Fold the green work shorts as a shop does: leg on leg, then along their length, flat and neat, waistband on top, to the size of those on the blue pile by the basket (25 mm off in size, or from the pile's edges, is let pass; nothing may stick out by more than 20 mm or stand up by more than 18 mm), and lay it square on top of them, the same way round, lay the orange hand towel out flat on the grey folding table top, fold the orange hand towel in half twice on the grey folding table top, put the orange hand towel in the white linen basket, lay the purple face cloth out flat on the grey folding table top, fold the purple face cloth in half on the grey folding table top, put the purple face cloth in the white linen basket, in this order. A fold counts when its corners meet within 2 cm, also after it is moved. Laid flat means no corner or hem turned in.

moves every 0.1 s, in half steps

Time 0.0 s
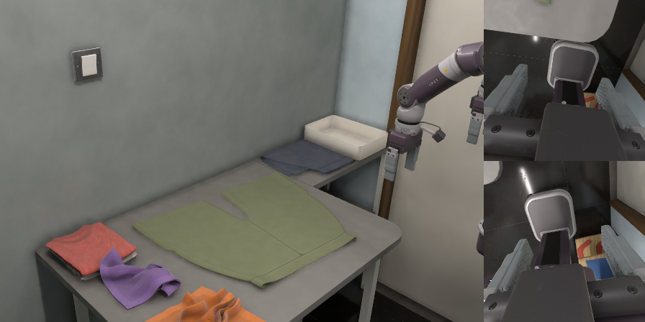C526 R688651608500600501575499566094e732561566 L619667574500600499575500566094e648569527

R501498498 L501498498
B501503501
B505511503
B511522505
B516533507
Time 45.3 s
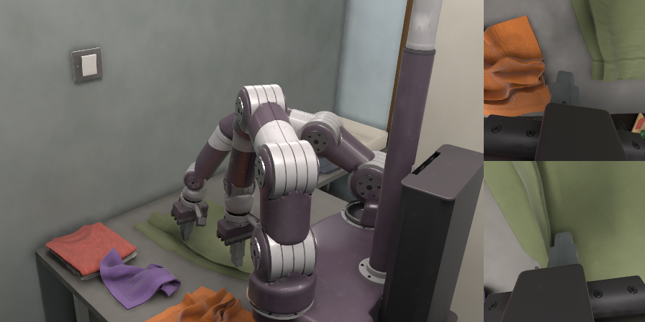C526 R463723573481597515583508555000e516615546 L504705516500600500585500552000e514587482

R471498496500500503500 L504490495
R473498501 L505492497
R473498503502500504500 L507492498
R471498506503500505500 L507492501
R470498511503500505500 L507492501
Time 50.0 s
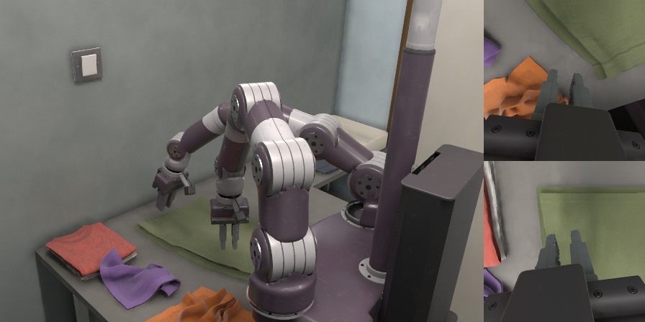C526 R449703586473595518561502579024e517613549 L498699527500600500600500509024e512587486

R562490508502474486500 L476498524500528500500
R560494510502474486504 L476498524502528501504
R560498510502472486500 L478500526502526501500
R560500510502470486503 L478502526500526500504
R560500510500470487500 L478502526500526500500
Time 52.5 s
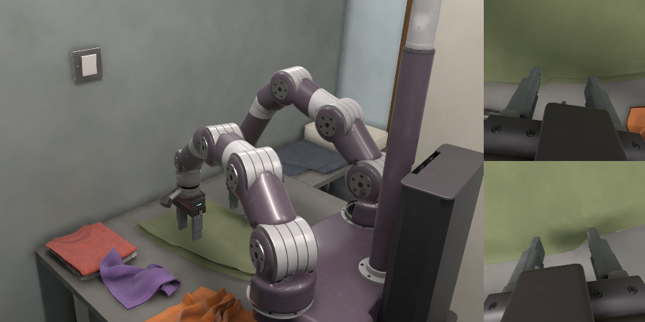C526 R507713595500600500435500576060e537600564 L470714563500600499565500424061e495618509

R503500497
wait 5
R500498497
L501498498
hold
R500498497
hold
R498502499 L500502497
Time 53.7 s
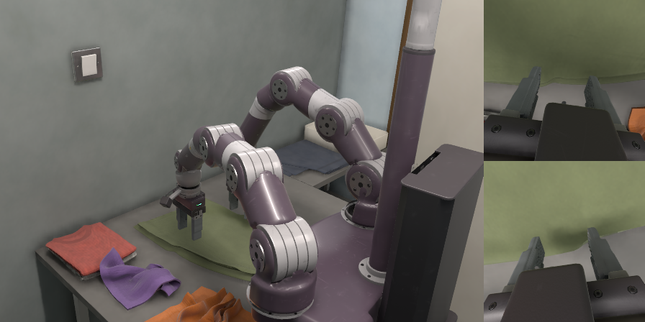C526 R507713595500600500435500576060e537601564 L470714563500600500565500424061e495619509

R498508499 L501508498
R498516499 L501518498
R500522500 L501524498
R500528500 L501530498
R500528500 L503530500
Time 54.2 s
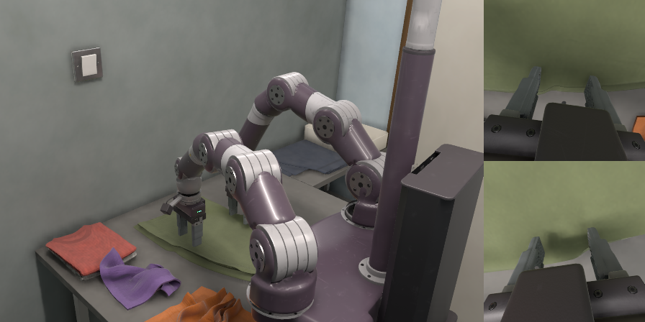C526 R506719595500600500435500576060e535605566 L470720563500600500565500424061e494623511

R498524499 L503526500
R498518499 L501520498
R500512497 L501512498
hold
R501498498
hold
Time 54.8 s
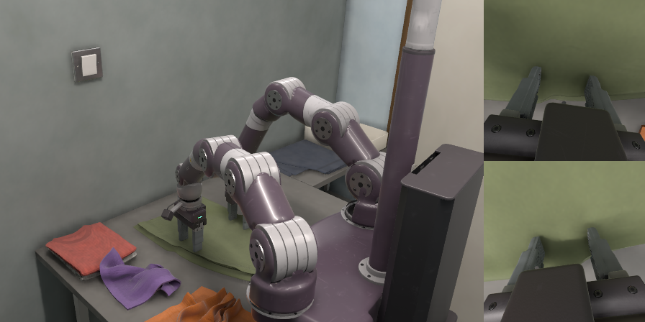C526 R506723596500600500435500576060e534608567 L470724563500600500565500424061e494627511

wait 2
L500500497
R500502497 L500504497
R500504497 L500506497
R500506497 L501506498
R501504498 L501506498
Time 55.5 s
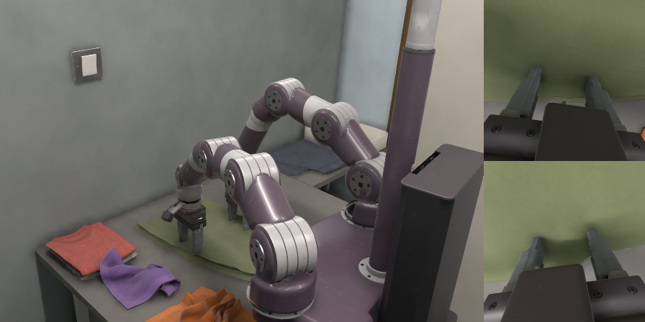C526 R506724596500600500435500576060e534609567 L470725563500600500565500424061e494628512

R501504498 L500506497
R501504498 L500504497
R501506496 L501506498
hold
R501504498
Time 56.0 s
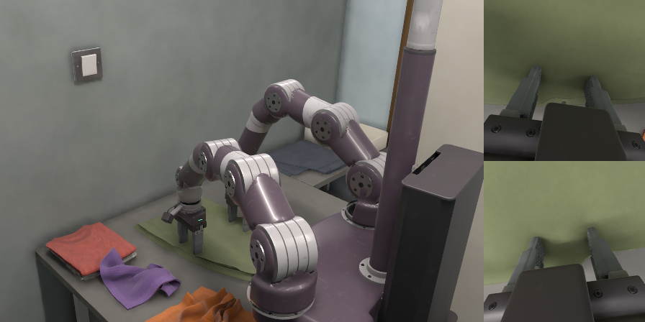C526 R506725596500600500435500576060e534610568 L470726563500600500565500424061e494629512

hold
hold
R501506498500500500494 L500504497500500500493
hold
R503504497 L500506497
hold
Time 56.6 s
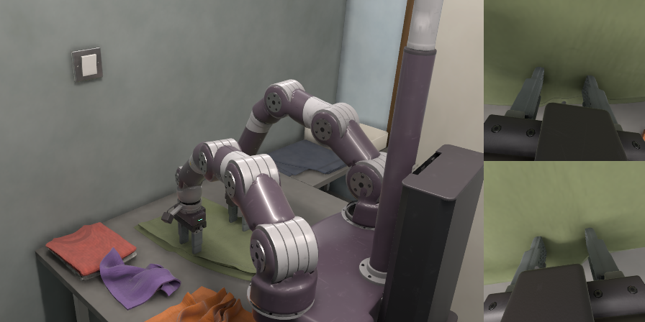C526 R506725596499600500435499576054e534610568 L470726563500600500565500424054e494629512

R501504496498500499495 L501506496500500500495
hold
L503504497
hold
R501504498500500500494 L500506497500500500495
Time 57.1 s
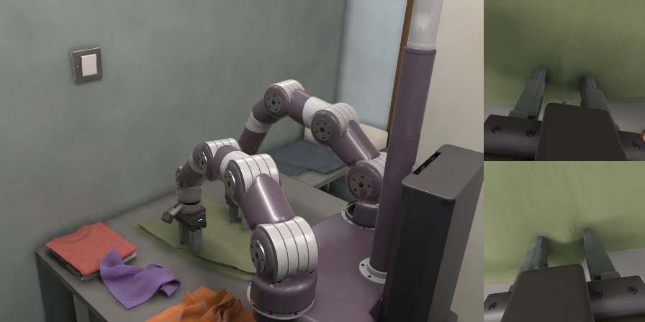C526 R506725596500600500435500576049e534610568 L470726563500600500565500424049e494629512

hold
hold
hold
R503506497500500500495 L501504496500500500495
hold
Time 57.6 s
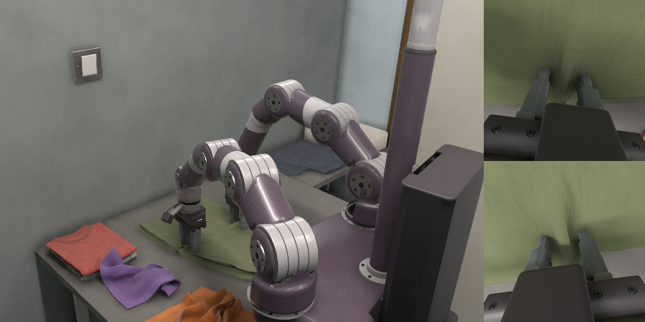C526 R506725596499600500435499576039e534610568 L470726563500600500565500424040e494629512

R503504497 L501506498
hold
R503504497498500499495 L501506496500500500494
hold
hold
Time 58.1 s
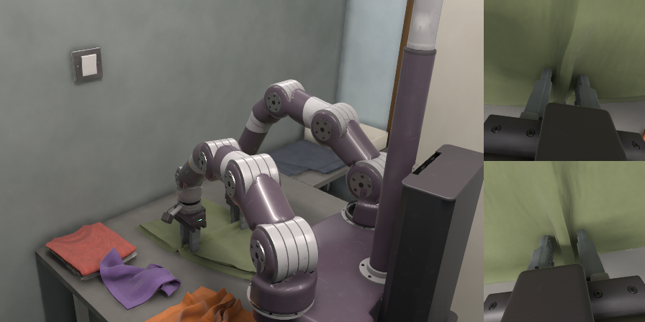C526 R506725596500600500435500576034e534610568 L470726563500600500565500424034e494629512

L500504497
R501506498501500498494 L500506497498500499495
hold
R501504496500500500500 L503506497500500500500
hold
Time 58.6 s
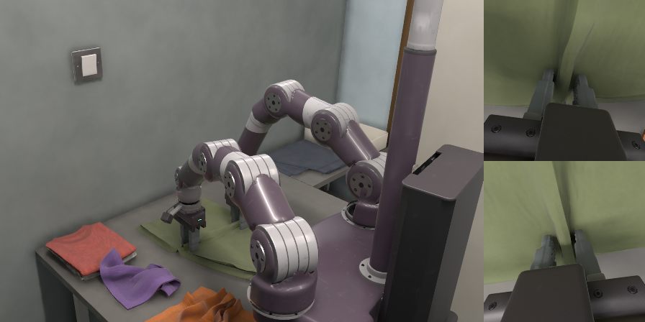C526 R506725596500600500435499576029e534610568 L470726564500600500565500424029e494629512

R503506497500500500495 L501506496500500500494
hold
R501504498
hold
R501506498498500499494 L501504496500500500495
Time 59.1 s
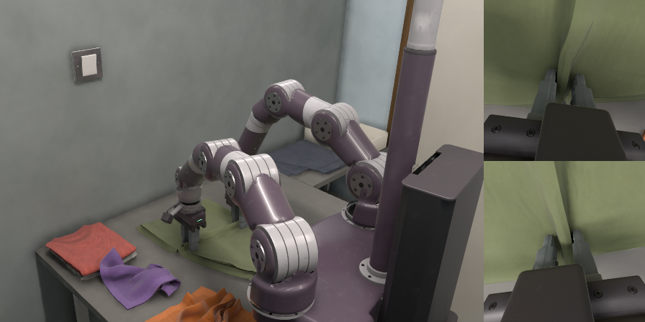C526 R506725596500600501435499576024e534610568 L470726563500600500565500424024e494629512

hold
R501504496 L501506498
hold
R503504497500500500495 L500506497500500500494
hold
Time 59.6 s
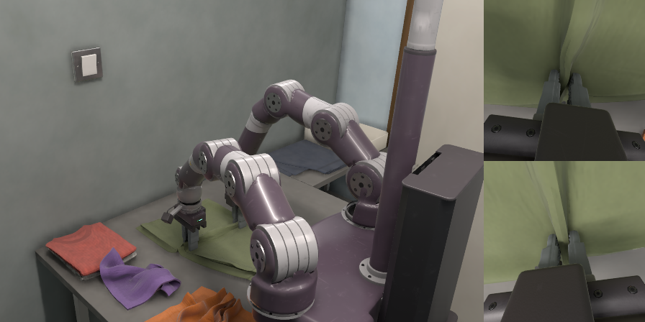C526 R506725596500600500435500576015e534610568 L470726563500600500565500424016e494629512

L500506497
R500506497
R501506498500500500494 L500504497500500500494
hold
hold
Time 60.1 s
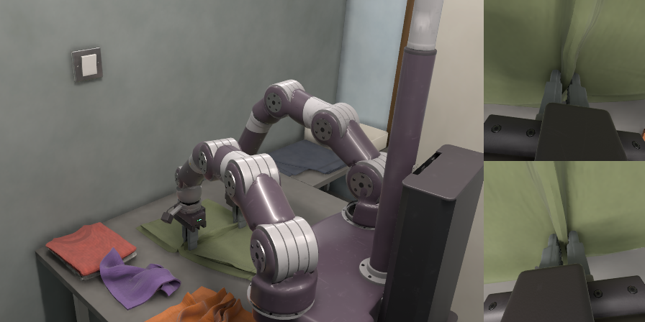C526 R506725596500600500435500576013e534610568 L470726563500600500565500424012e494629512

R501504498
R501504498500500500494 L500506497499500502494
hold
hold
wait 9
R501498498 L501500496500500500500
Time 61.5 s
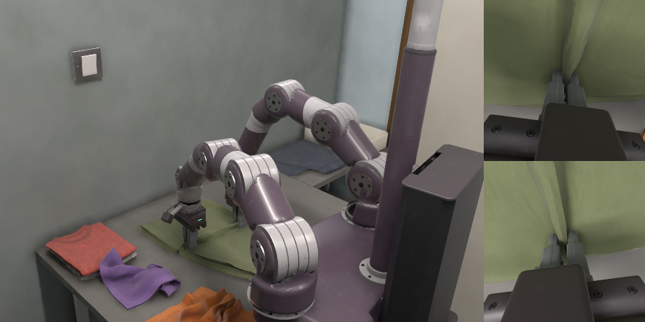C526 R506725596500600500435500576012e534610568 L470726563500600500565500424008e494629512

R501490498 L501492496
R500480497502502501500 L501480498502500501500
R501468496503502503500 L501468498503500503500
R501460496505500504500 L501462496505500504500
R503458497505500504500 L501458496505500504500
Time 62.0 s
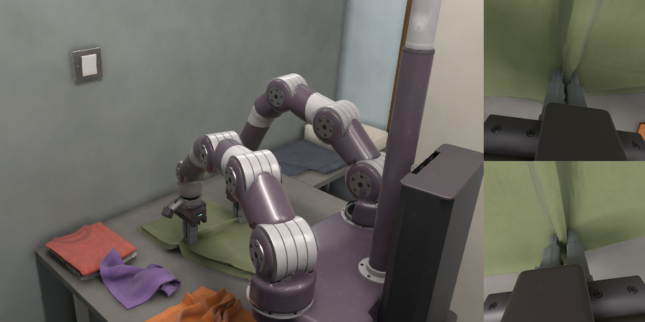C526 R506719596498600502435497576012e536605566 L470721563498600502565503424008e495623510

R501458498504500501500 L500456497505500504500
R498458499504500501500 L500458497
R498458499503500503500 L500458497503500503500
R498458499505500504500 L501458498505500504500
R501458498505500504500 L501456498505500504500
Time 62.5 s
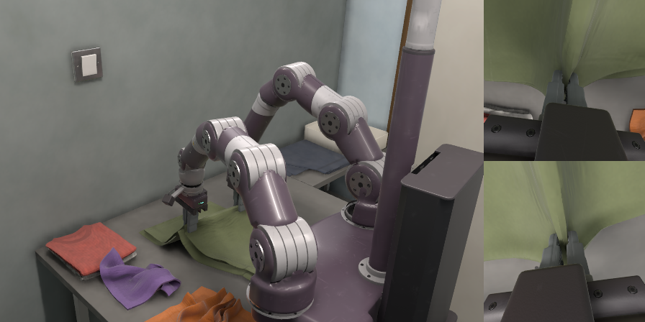C526 R506708596495600506436492576012e539596562 L470710563495600506565507424008e497613507

R501458498503500503500 L500458497503500503500
R500458497503500503500 L500458497503500503500
R500458497503500503500 L500458497503500503500
R500460497503500503500 L500460497503500503500
R500464497503500503500 L501466498503500503500
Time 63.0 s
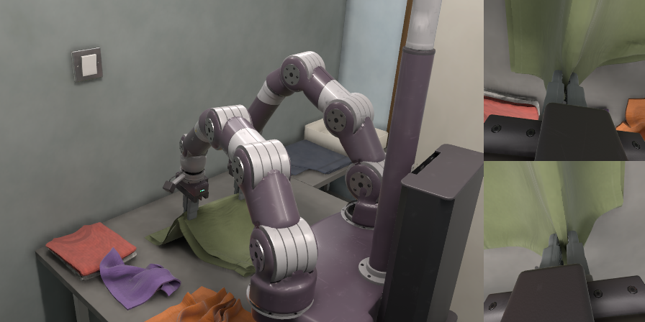C526 R506698596492599509436488576012e543588557 L470699563493599509564511424008e498605504

R500472497 L501472498503500503500
R501480498502500501500 L500480497
R501490498 L500490497502500501500
hold
hold
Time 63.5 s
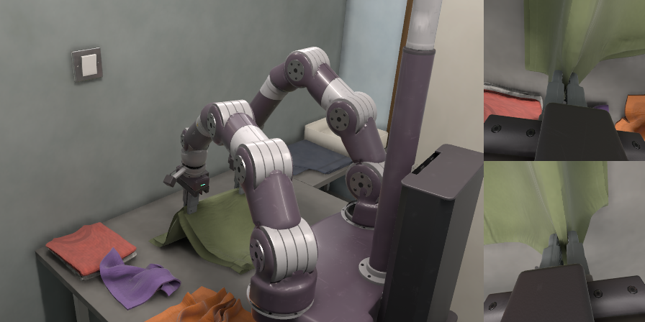C526 R506694596491599510436487576012e545586556 L470695563491599510564513425008e499602502

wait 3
R500496497 L500496497
R500492497 L500492497
R501482498e499484502 L501482498e500486500
R501468498e497470503 L503468497e499472502
R500458497e496460502 L500458497e499460502
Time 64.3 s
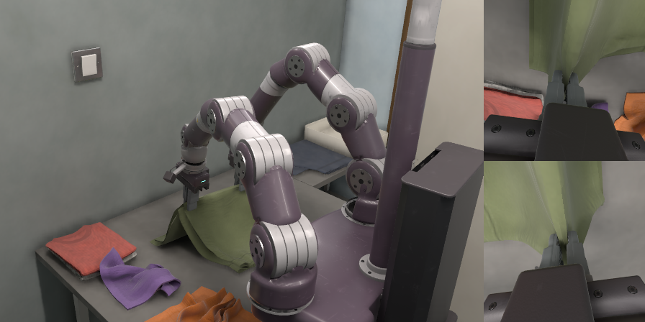C526 R506690596491599510436487576012e545582556 L470691564491599510564513425008e499599502

R501450496e498456499 L501450496e500456500
R501440498e504450495 L500440497e501452498
R501446498e503454497 L500446497e500454500
R500454497e497458500 L500454497e499458502
R500458497e496460502 L501458498e499460502
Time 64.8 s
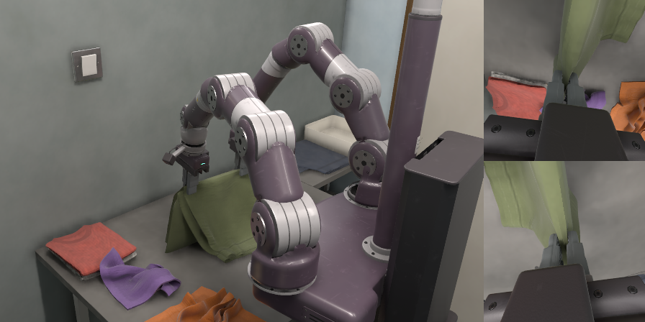C526 R506677596491599510436487576012e546570555 L470678563491599510564513425008e499586502

R501456498e499458502 L501456498e499460502
R503456497e499458502 L501456496e499460502
R501452496e498456499 L501452496e500456500
R500452497e498458499 L500452497e499458502
R500456497e497460500 L500456497e499460502
